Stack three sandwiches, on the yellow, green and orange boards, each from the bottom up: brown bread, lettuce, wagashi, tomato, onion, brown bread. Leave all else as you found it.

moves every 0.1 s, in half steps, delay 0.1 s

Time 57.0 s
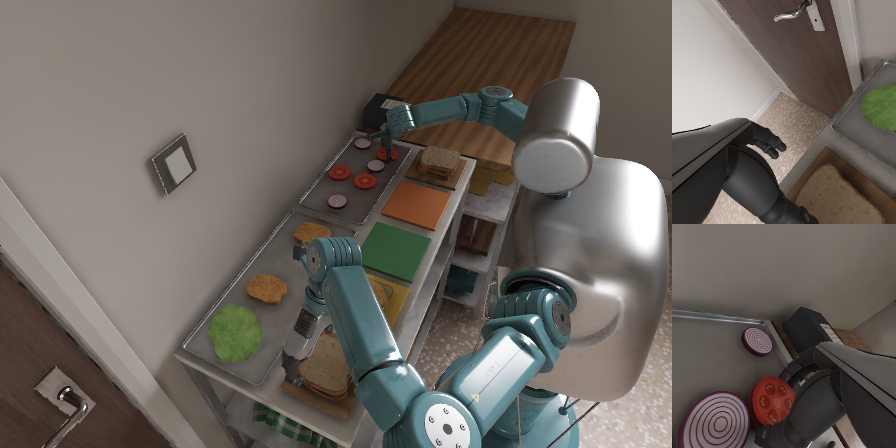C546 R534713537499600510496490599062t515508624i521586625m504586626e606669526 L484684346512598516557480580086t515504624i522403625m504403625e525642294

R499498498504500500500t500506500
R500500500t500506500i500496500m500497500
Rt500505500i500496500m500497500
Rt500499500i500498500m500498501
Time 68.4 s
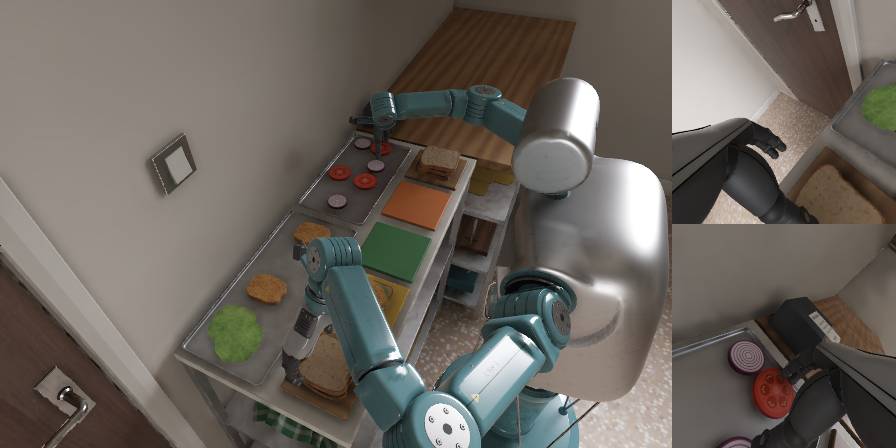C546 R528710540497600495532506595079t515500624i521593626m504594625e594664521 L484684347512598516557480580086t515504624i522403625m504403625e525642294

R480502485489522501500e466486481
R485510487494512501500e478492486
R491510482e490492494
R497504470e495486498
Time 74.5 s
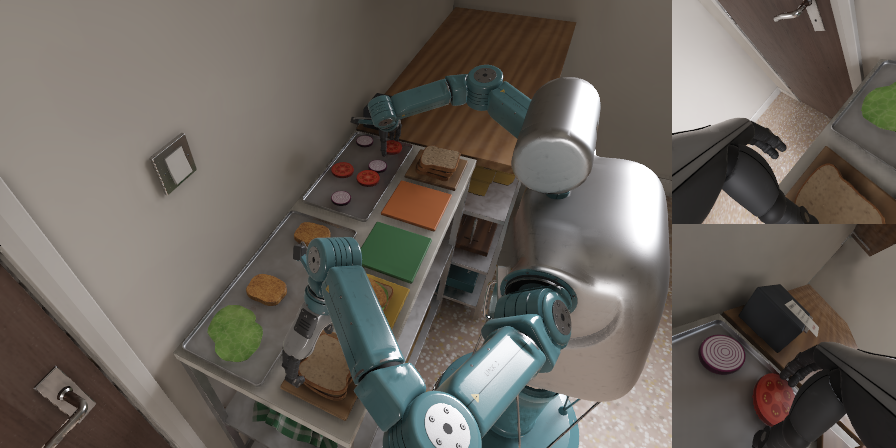C546 R535711543500600500544500590076t515501625i521592625m504592625e597651522 L484684347512598516557480579086t515504624i522403625m504403625e525642294

R492502479484498508500
R491510482493500504500t500501500
R488508479
R485502478
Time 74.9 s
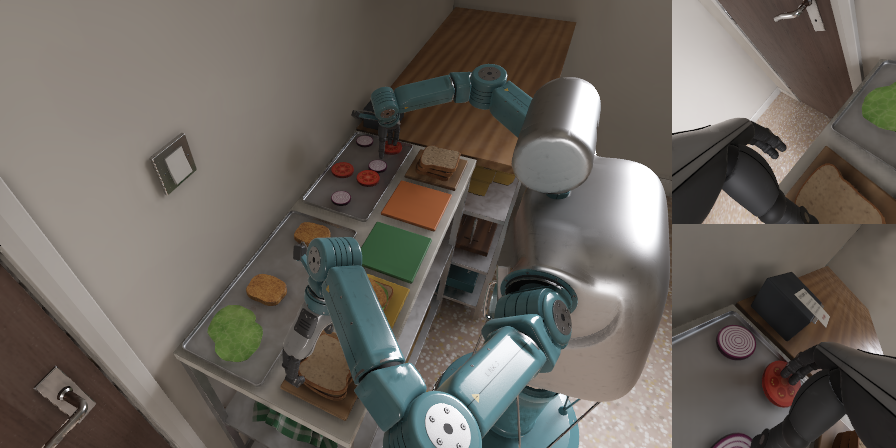C546 R533711538495599490543512589078t515500625i521593625m504593625e597652522 L484684347512598516557480580086t515504624i522403625m504403625e525642294

R484502477
R489498481
R494492492
R504490509502500499500
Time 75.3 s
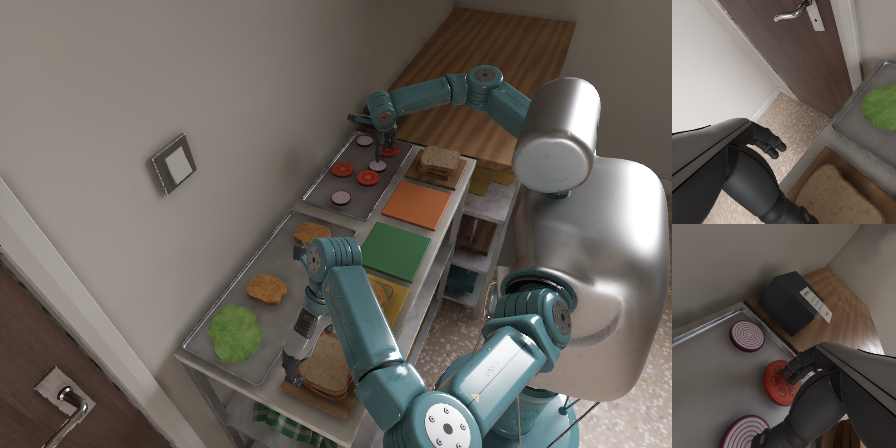C546 R531711534495599490543511589077t515501624i521593625m504593625e595652521 L484684346512598516557480580086t515504624i522403625m504403625e525642294

R515494531509500496500
R525500546514500493500
R526502549514500493500
R518502538511500495500
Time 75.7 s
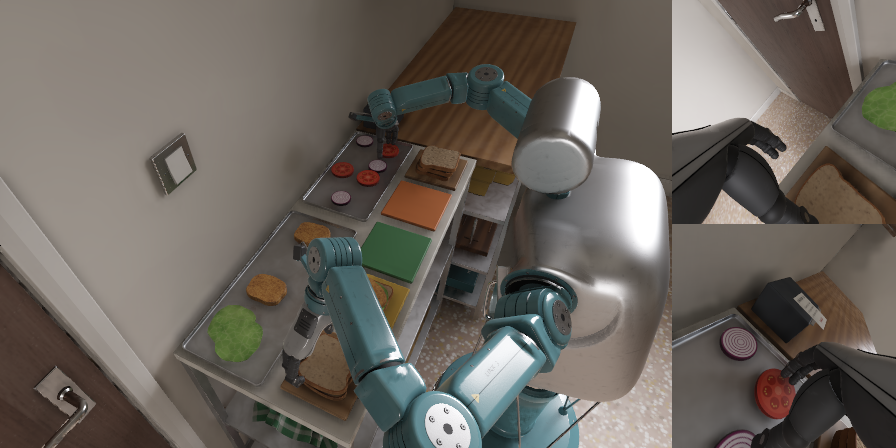C546 R534710541499600496543504590077t515501624i521593625m504593625e597651522 L484684347512598516557480579086t515504624i522403625m504403625e525642294

R509500518
hold
R500500500
hold
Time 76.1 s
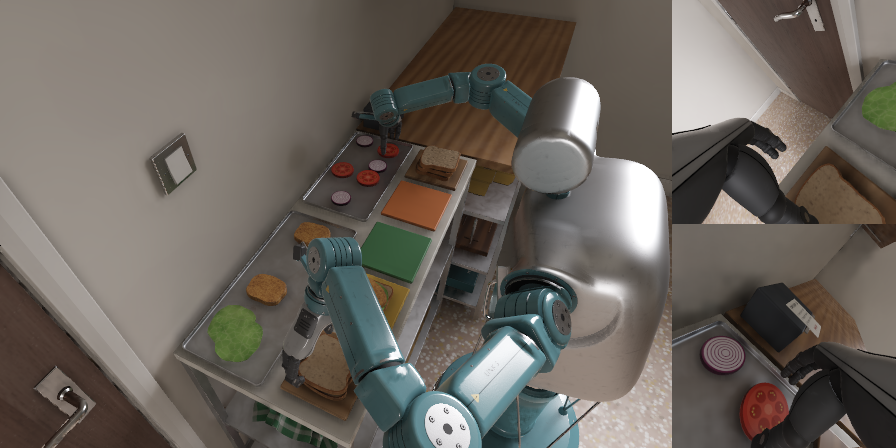C546 R536710545500600500544500590077t515501624i521593625m504593625e597651522 L484684346512598516557480580086t515504624i522403625m504403625e525642294

R500502500
R498508496
R496514495
R496518495
R496516497499498503500
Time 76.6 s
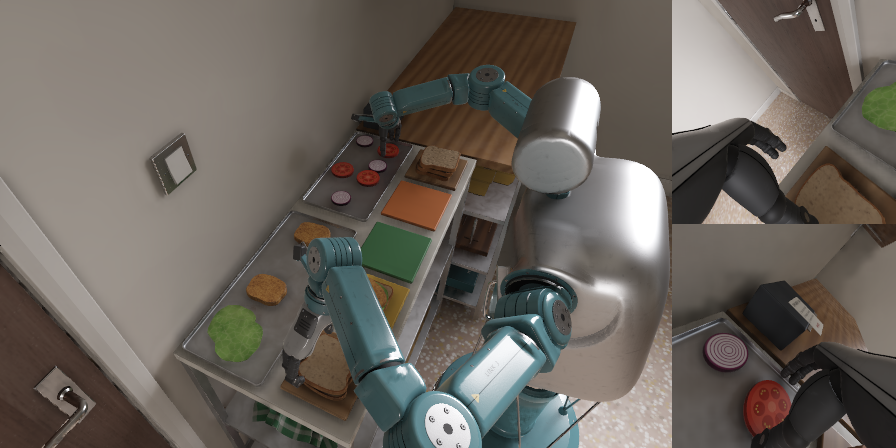C546 R535712544500600500543500590077t515501624i521593625m504593625e597653522 L484684346512598516557480580086t515504624i522403625m504403625e525642294

R499514498
R500510500
R501506502
R500504500
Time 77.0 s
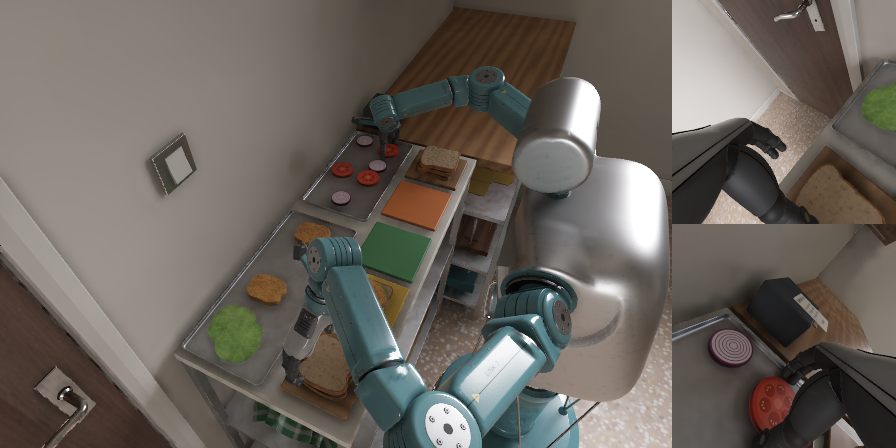C546 R535714544499600500543501590077t515501624i521593625m504593625e597653522 L484684346512598516557480579086t515504624i522403625m504403625e525642294

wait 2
R501504502t500505500i500494500m500494500
Rt500510500m500490500
Ri500494500m500495500
R502504499496500502500t500504500i500494500m500495501
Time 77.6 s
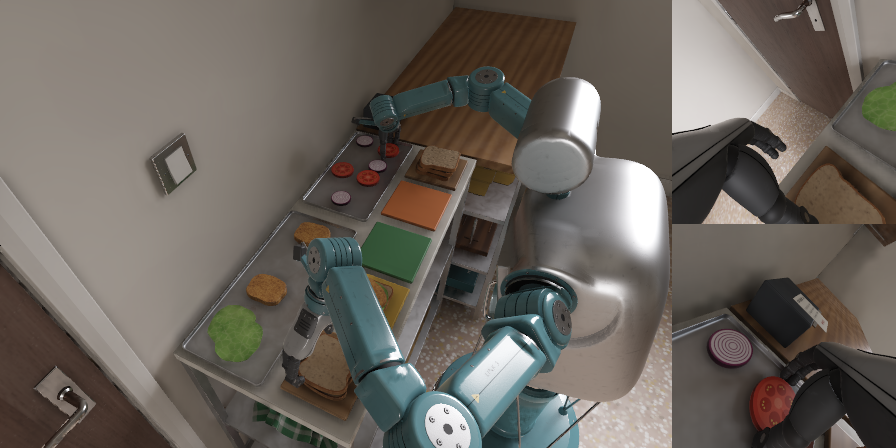C546 R536714544499600500543500590067t515506625i521588625m504588625e597653522 L484684346512598516557480579086t515504624i522403625m504403625e525642294

Rt500504500m500495501
hold
R500506500m500495500
Rt500501500i500498500m500499500
Rt500505500i500496500m500498500
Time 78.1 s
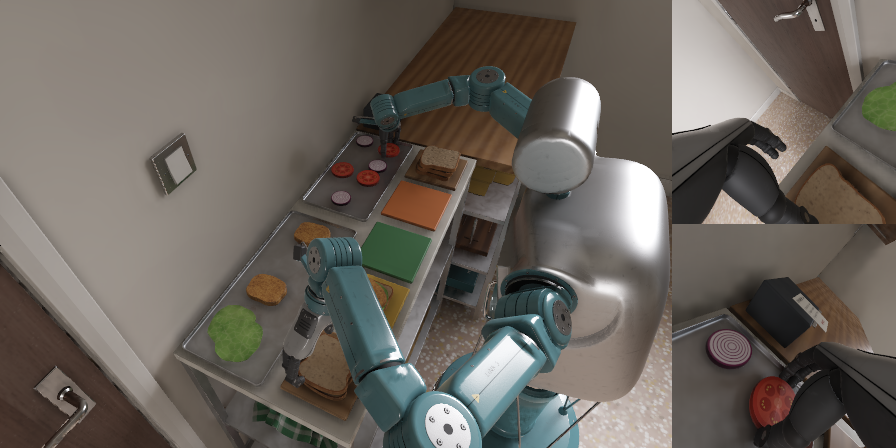C546 R536714544499600499543501590064t515507624i521585625m504587625e598653523 L484684346512598516557480579086t515504624i522403625m504403625e525642294

R499506498t500507500i499495500
hold
R499504498502500499500m500497500
R498502496511500495500i500495500
R498496496518500491500
R498492496522500489500t501507500
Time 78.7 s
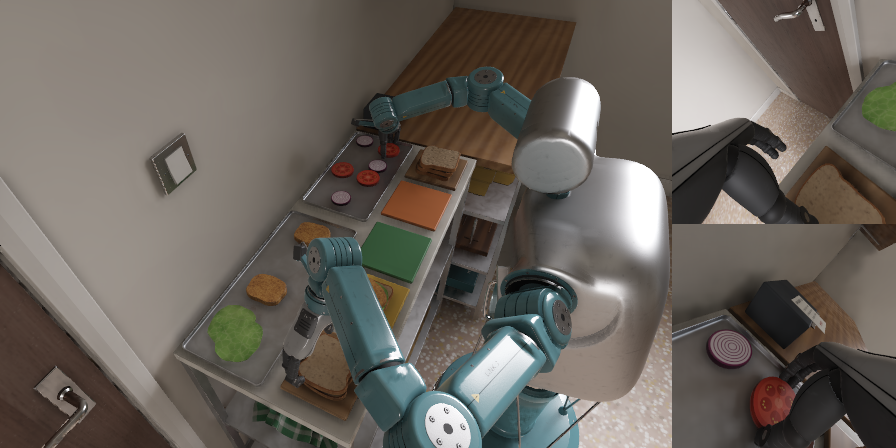C546 R535714544502600506543494590062t515508624i521584625m504586625e595653522 L484684346512598516557480580086t515504624i522403625m504403625e525642294

R504494507518500491500i500495500
R511496522
R516498532m500498500
R517500534
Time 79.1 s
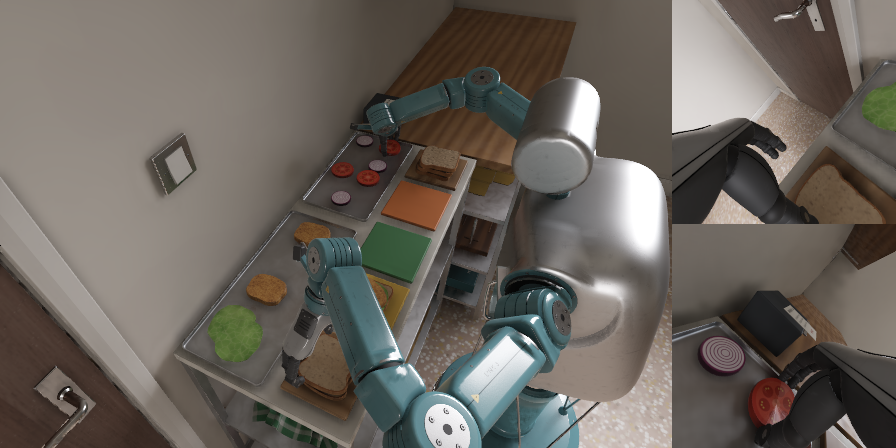C546 R537713548506599514542485589061t515508624i521584625m504585625e595653521 L484684347512598516557480579086t515504624i522403625m504403625e525642294

R512500525i500495500m500497500
hold
Rt500507500
hold
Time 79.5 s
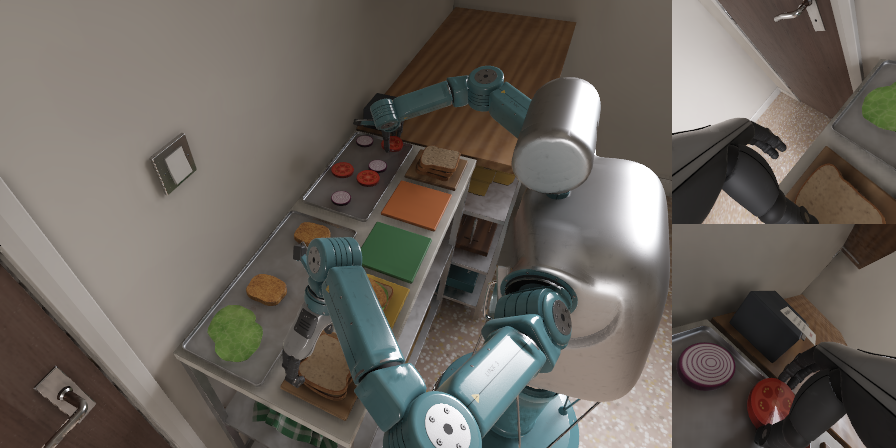C546 R539712551506599514542485589060t515508625i521583625m504584625e597653522 L484684346512598516557480580086t515504624i522403625m504403625e525642294

hold
R505502511t500506500i500497500m500499500
R509500518498500501500t500499500i500503500m500504500
R508498516t500493500i500510500m500509500
R503494505498500501500t500491500i500511500m500510500
R498490496492490502500t500492500i500509500
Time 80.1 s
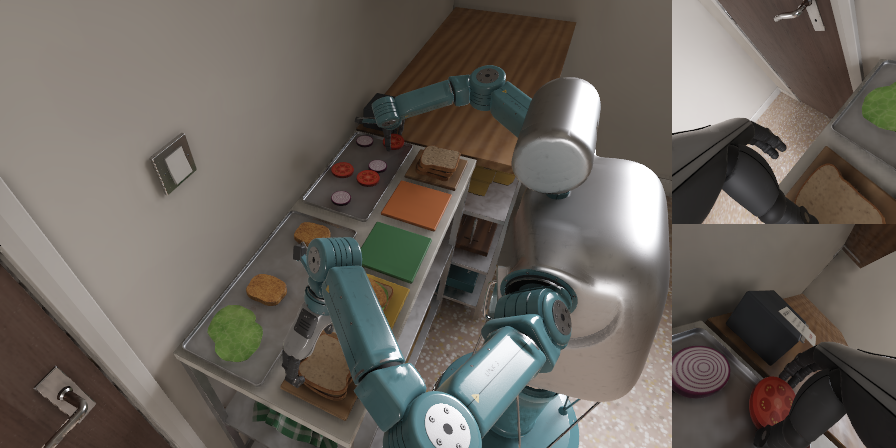C546 R540712554506599513542486589071t515504625i521589626m504590625e599653523 L484684347512598516557480580086t515504624i522403625m504403625e525642294

R496486493487480504500t500496500i500504500
R498486492483474506500i500501500
R499488494483466506500i500499500
R498494496488438503500
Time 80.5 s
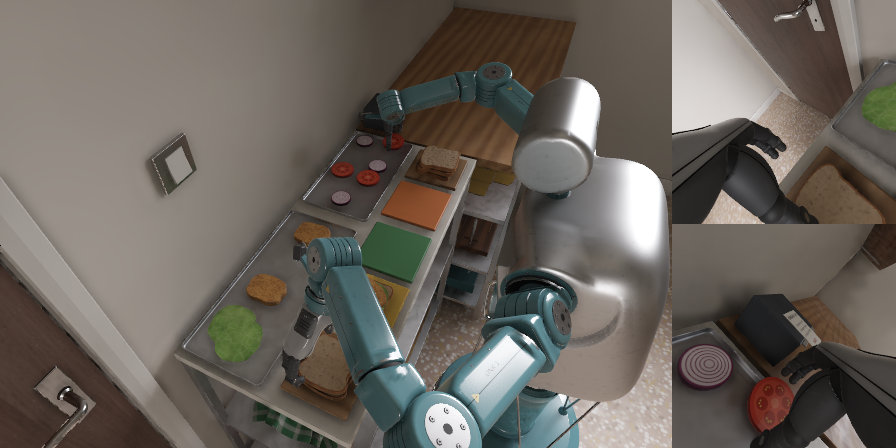C546 R540710552501600504529496596082t515498625i521596626m504595625e606651526 L484684347512598516557480579086t515504624i522403625m504403625e525642294

R499498498494406501500e588496521
R502500499498390501500
R502498499501386502500
R502500499501388502500
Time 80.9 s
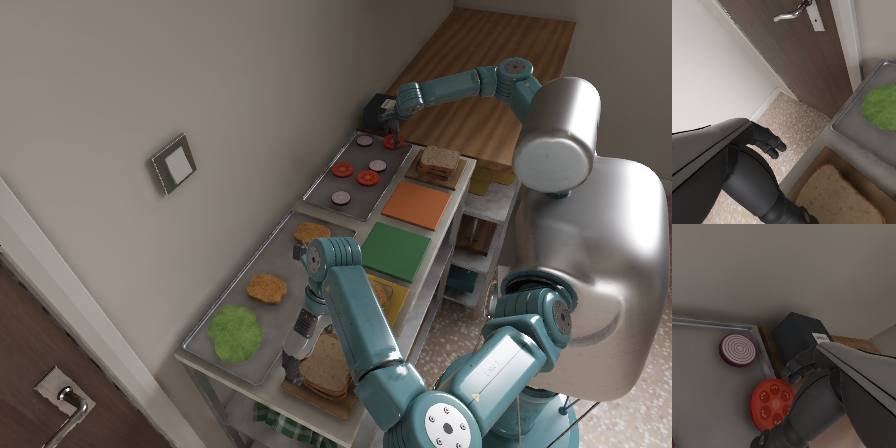C546 R540709551500600500464500593081t515498625i521595626m504595625e624652529 L484684346512598517557480579086t515504624i522403625m504403625e525642294

R500500500501394502500
R501506506501418502500
R504512513501444502500
R505522511500470500500
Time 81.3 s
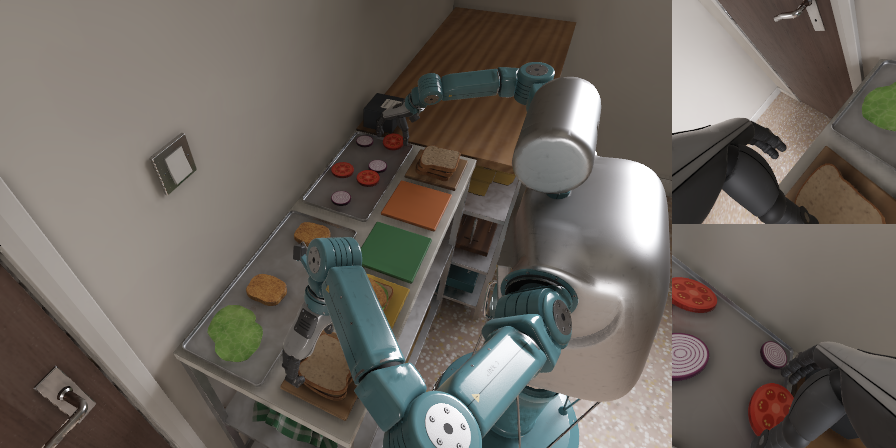C546 R540710552500600501414499551081t515498625i521595626m504595625e633656530 L484684346512598517557480580086t515504624i522403625m504403625e525642294

R503526505
R500518500
R502512499
hold
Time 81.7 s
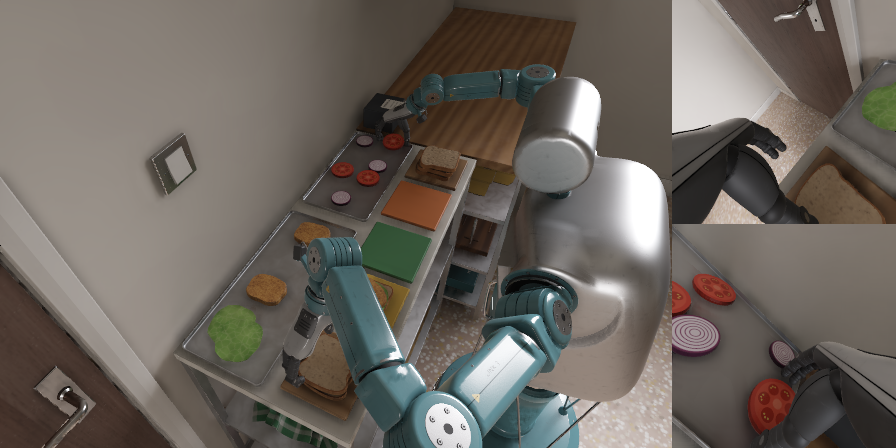C546 R540713553499600501410499543081t515498625i521595626m504595625e634656530 L484684346512598517557480579086t515504624i522403625m504403625e525642294

Rm501500501
hold
R502508499498496496500
R504506498496486497500
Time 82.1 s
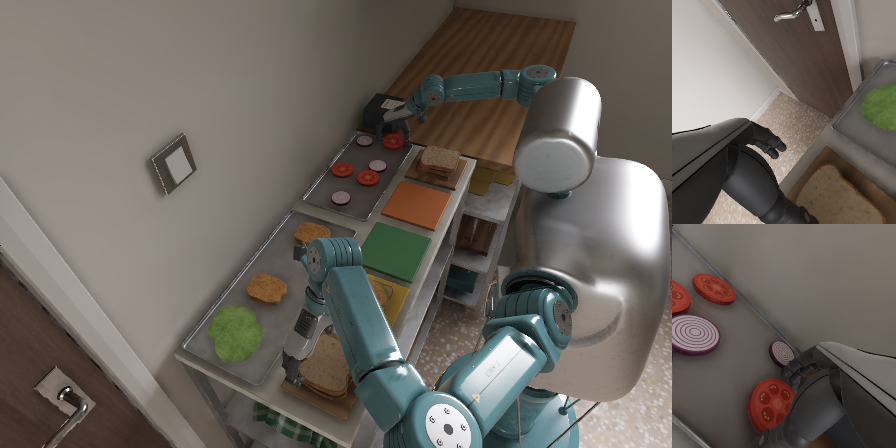C546 R540713553499600502409498542081t515498625i521595626m504595625e634657530 L484684346512598516557480579086t515504624i522403625m504403625e525642294

R504508498496480497500m501501501
R503504501
R502506499499496498500
Rm500499500
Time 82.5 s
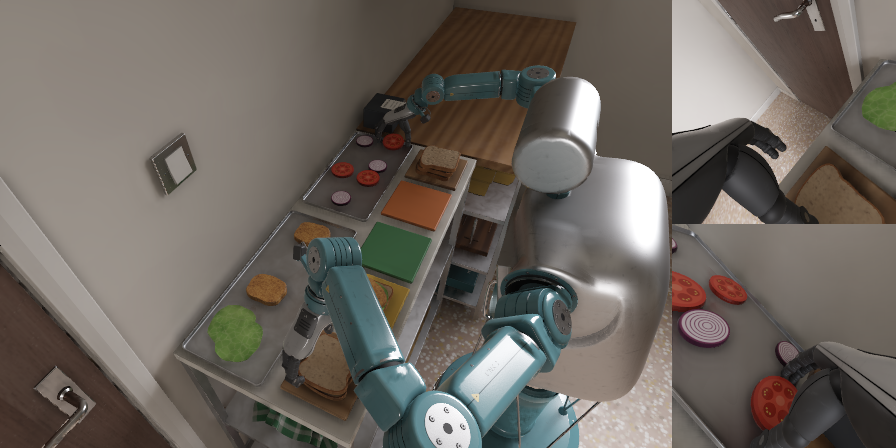C546 R541714553500600500406500534082t515499625i521595626m505596626e634657530 L484684346512598516557480580086t515504624i522403625m504403625e525642294

hold
Rt500502500i500499500
Rt500507501i499495501m500498500
Rt501512501i499493501m500496500
R500500500t500508501
R500498500t500503500i500498500m500497500
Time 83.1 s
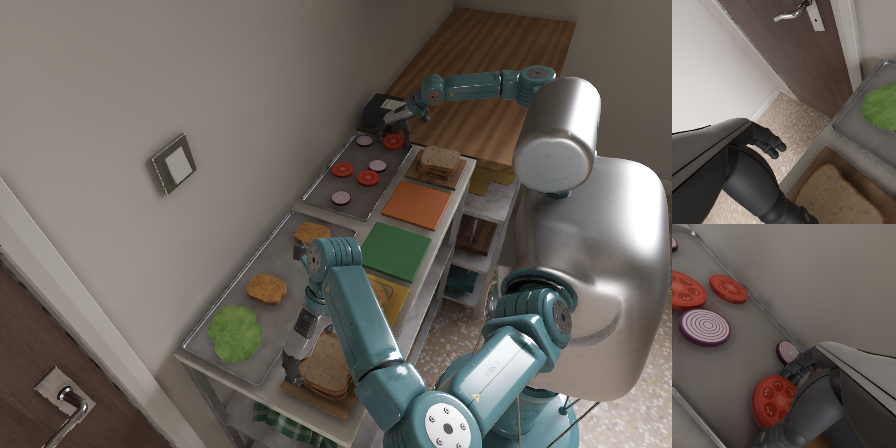C546 R541714553500600500406500534071t515505625i521589626m505594626e634657530 L484684346512598516557480580086t515504624i522403625m504403625e525642294

Rt500498499i500501499
hold
Rt500500499i500500499
Rt500502500i500498500m499498500
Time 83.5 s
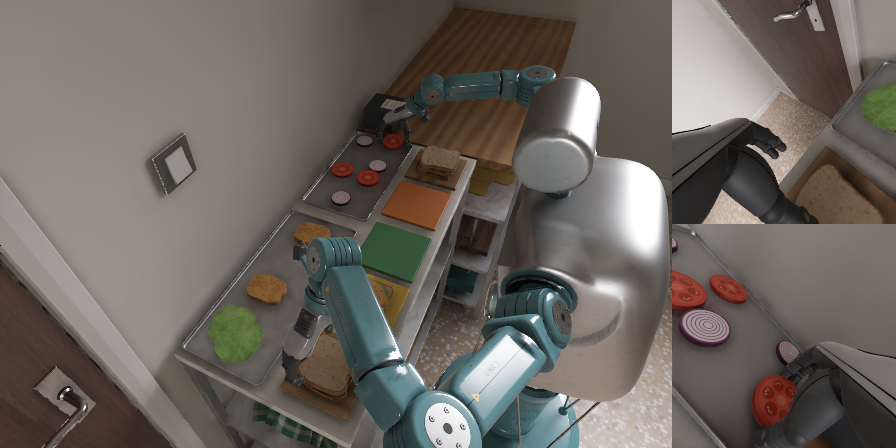C546 R541714553500600500406500534071t515505625i521590626m505592626e634657530 L484684346512598516557480580086t515504624i522403625m504403625e525642294

Rt500503500i500497500m499497500
Rt500503500i500497500
Rt500503500i500497500m500498500
Rt500503500i500497500m500498500
Rt500504500i500497500
R500496500m500498500
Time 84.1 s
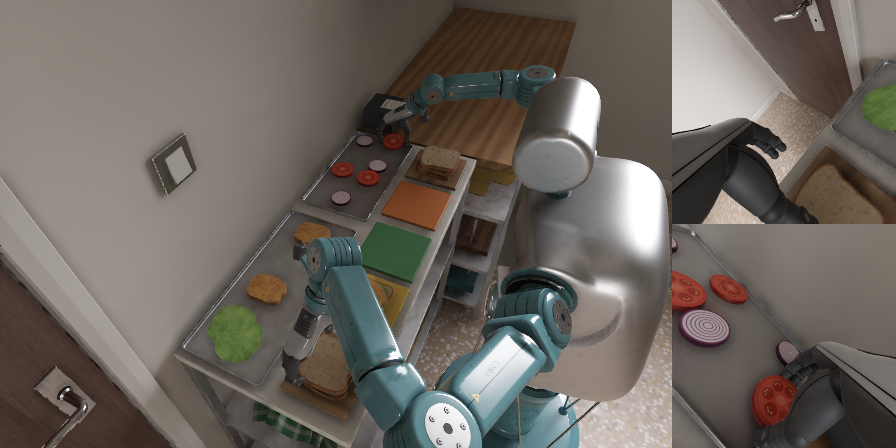C546 R541714553500600500406500534067t515506625i521588625m504589626e634657530 L484684347512598516557480580086t515504624i522403625m504403625e525642294

R500488500i500497500
R499476498i500496500
R499466494m500498499
R498460487t500504500e500486500
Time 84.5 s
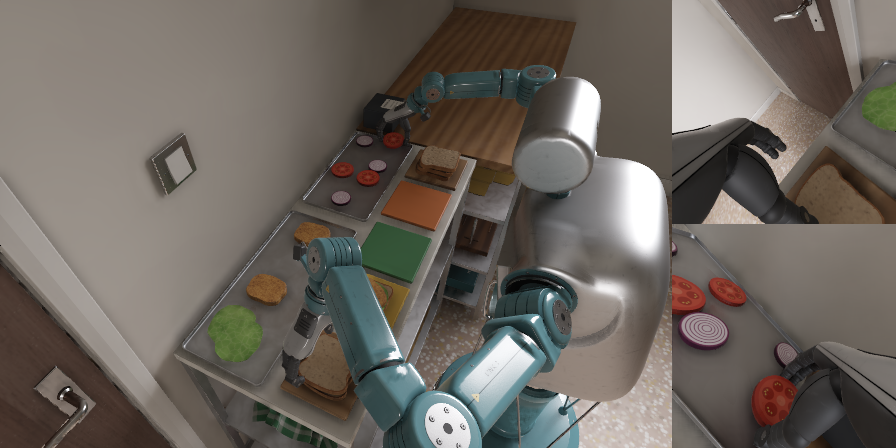C546 R541711552500600500406500534066t515507624i521587625m504588626e634656530 L484684347512598516557480580086t515504624i522403625m504403625e525642294

R497464475e502482499
R494474470m500498500
R497486479
hold
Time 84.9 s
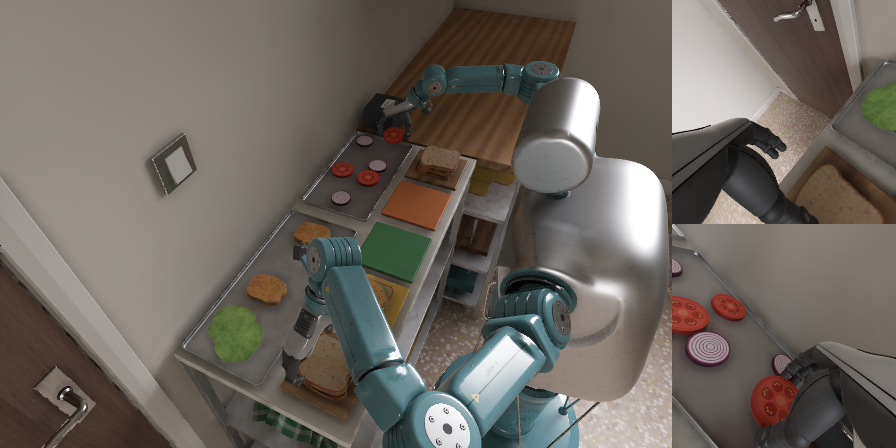C546 R540704548500600500406500534065t515507624i521587625m504588625e635654529 L484684346512598516557480580086t515504624i522403625m504403625e525642294

hold
R495498476500498500500
R490498447500496500500
R484496421500494500500
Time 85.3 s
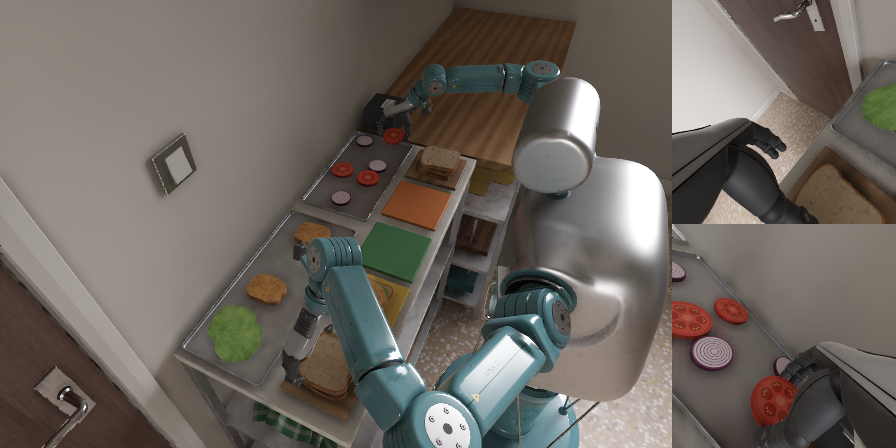C546 R539704544500600500406500533065t515507624i521587625m504587625e635653530 L484684347512598516557480580086t515504624i522403625m504403625e525642294

R483496406499492498500
R482496395499490498500
R480496392500490500500
R480496390498488501500e463482498
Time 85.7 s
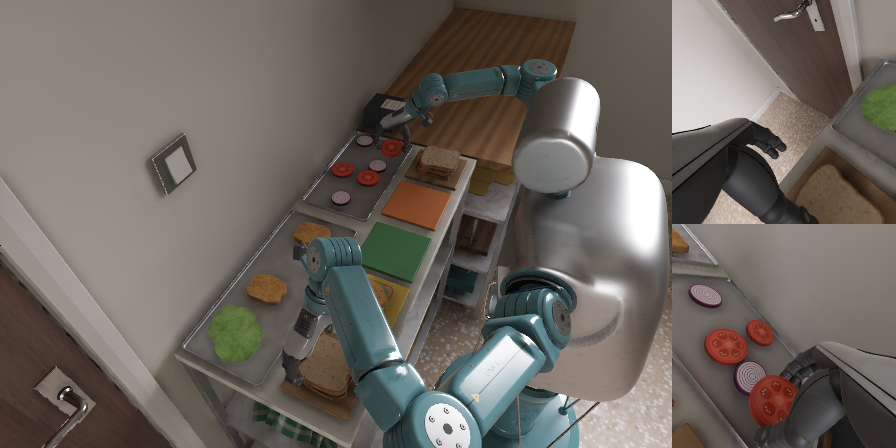C546 R536703524501600500404501528065t515507624i521587625m504587625e630652530 L484684347512598516557480580086t515504624i522403625m504403625e525642294

R480496390498488501500
R480496390500486500500
R480496392499486498500
R480496392497486499500
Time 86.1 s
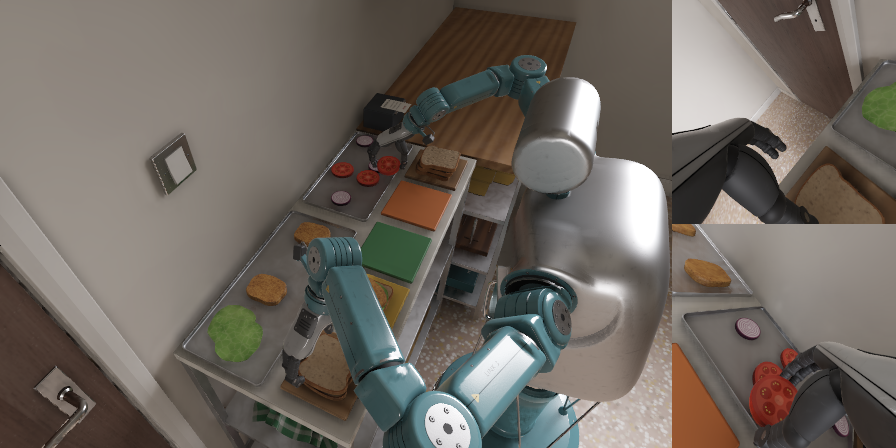C546 R531702501500600500402500519065t515507624i521587625m504587625e620648528 L484684347512598516557480580086t515504624i522403625m504403625e525642294

R480496392498486501500e434478483
R480496390500484500500e426472476
R480494390500484500500
R480496392500484500500
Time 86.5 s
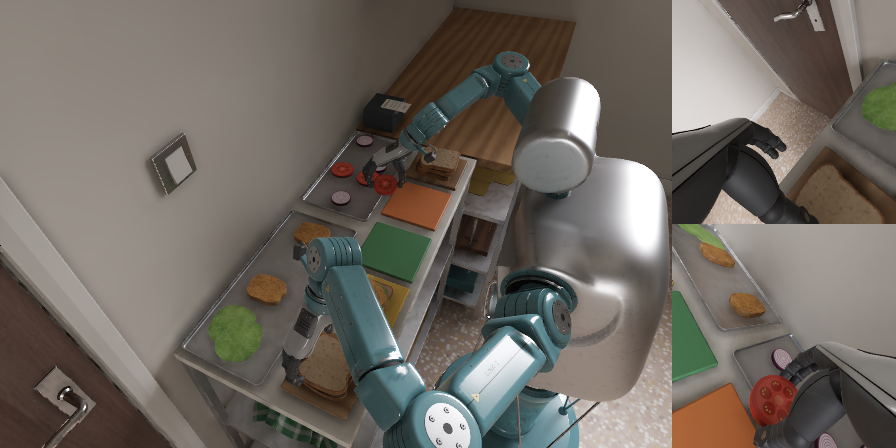C546 R527701479501600500400501508065t515507624i521587625m504587625e605643524 L484684347512598516557480580086t515504624i522403625m504403625e525642294

R480496392498484501500
R480496392498484501500
R480496390500486500500
R480496390500486500500e421484438
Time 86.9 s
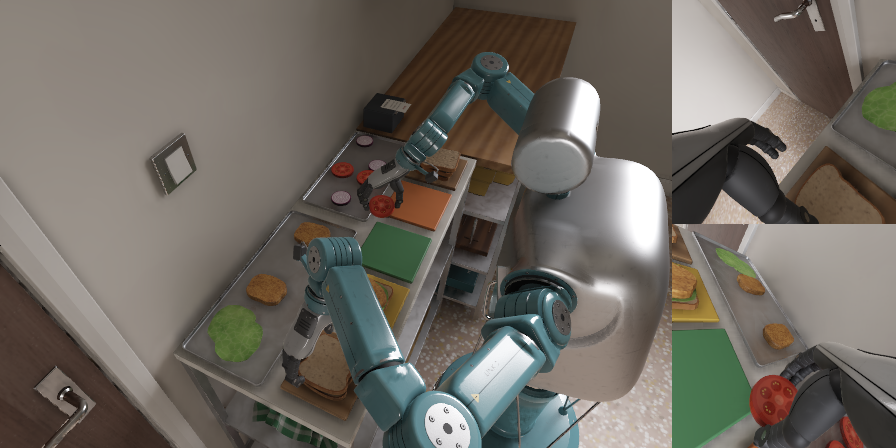C546 R523700456500600500400500497065t515507624i521587625m504587625e588641514 L484684347512598516557480580086t515504624i522403625m504403625e525642294

R479496392500486500500e427482433
R479494392498486501500
R480494392498486501500
R480498392498486501500
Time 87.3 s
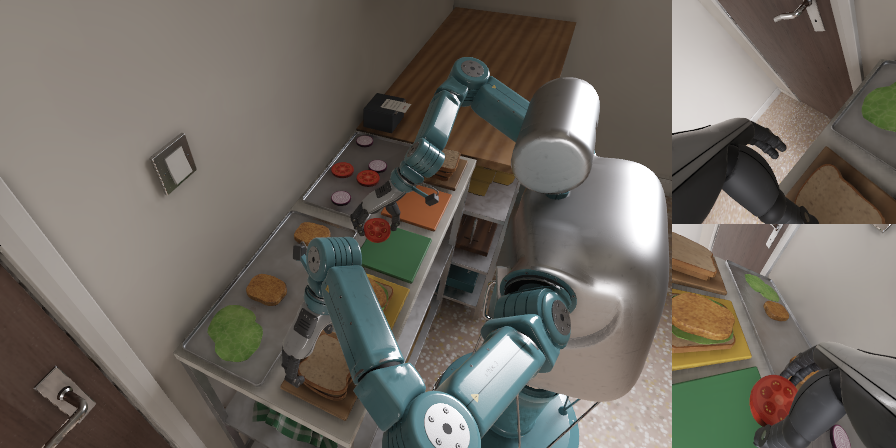C546 R518699433500600500401500487065t515507624i521587625m504587625e573638500 L484684347512598516557480580086t515504624i522403625m504403625e525642294

R480496392500488500500
R480496392500490500500
R480496392498490501500
R481504402498492501500e461522421
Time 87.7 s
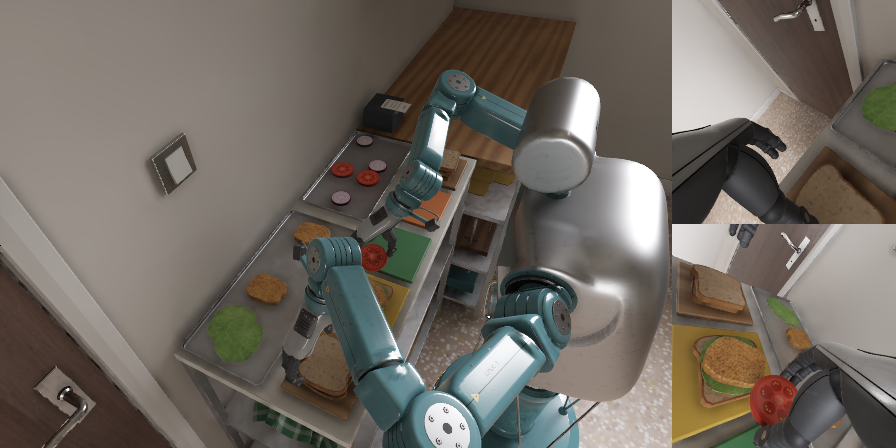C546 R514699410501600500402501479065t515507624i521587625m504587625e562639481 L484684346512598516557480580086t515504624i522403625m504403625e525642294

R484514421501494502500e465550437
R491526449e474558459
R495530476498498501500e485556487
R499520494e494536501
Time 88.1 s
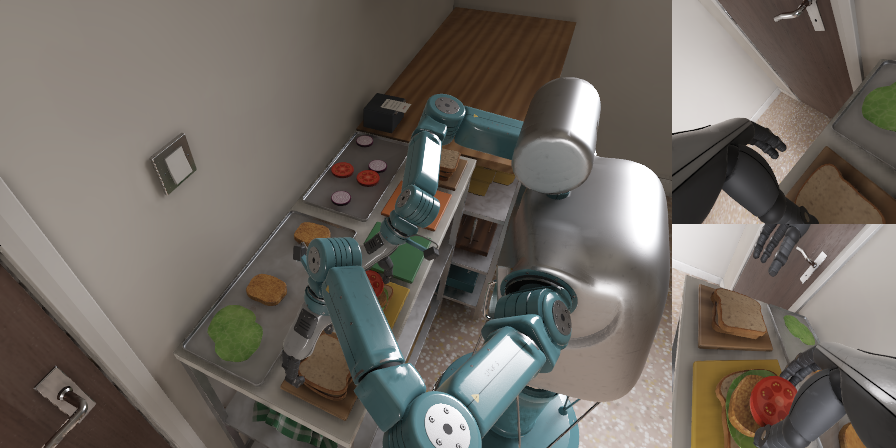C546 R512702395501600500403501475065t515507624i521587625m504587625e557649472 L484684346512598516557480580086t515504624i522403625m504403625e525642294

hold
hold
hold
hold
